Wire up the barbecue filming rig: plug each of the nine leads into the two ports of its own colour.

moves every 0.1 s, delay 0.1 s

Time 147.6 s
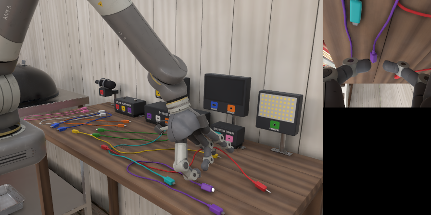C514 R527585412533593484562492578021t500477658i530622659m500521660r470624657e438451401

R488504484
R485502481
R485499481
R487497484
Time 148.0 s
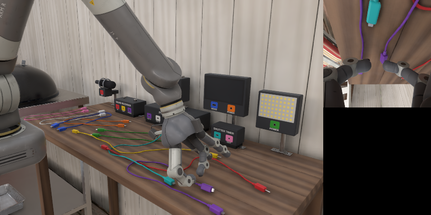C514 R522587406533593484562492578021t500477658i530622659m500521660r470624657e435449400

R492498491
hold
hold
hold
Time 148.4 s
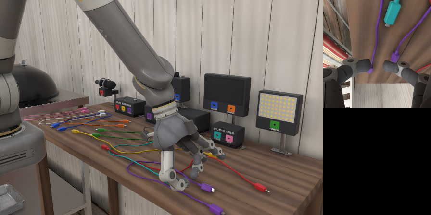C514 R518586401533593484562492578021t500477658i530622659m500521660r470624657e431447399

R496491504500505500500i500502498
R492483509500512500500t500504498i500501499m500495498r500498501
R484482518499523500500t500502500i500503497m500498500r500501500
R478486526500532501500t500505498i500501499m500493497r500498502e495494522
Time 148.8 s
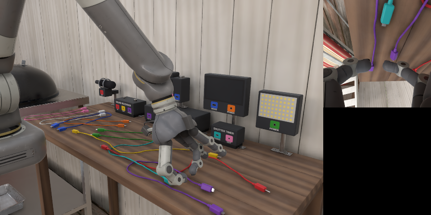C514 R516582403532593481568491572020t500477658i530621660m500520660r470624658e428446402

R475489529500536501500t500499500i500503497m500501501r500502499e499497519
R474491527500537501500t500500501i500505496e503500517
R474493528500537500500t500499501e506502515
R475494529499537500500i500504496
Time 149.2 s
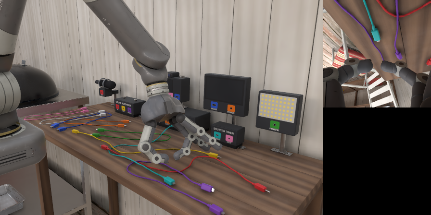C514 R505577414517593468596492528015t500479657i530621660m500518659r470625657e427444411

R475496529500537501500i500501499
R475498528500537501500
R474500528500537501500
R475500528500536501500
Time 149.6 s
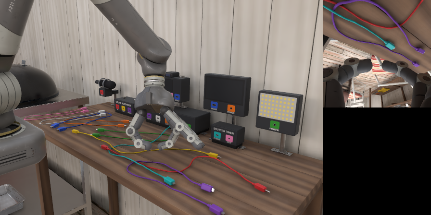C514 R494575427498593463595491472017t500479658i530625657m500519660r470625657e430445417

R474500528501536501500
R474500528501536501500e506503502
R474501527500536501500e504502500
R475501527500536501500e501500501
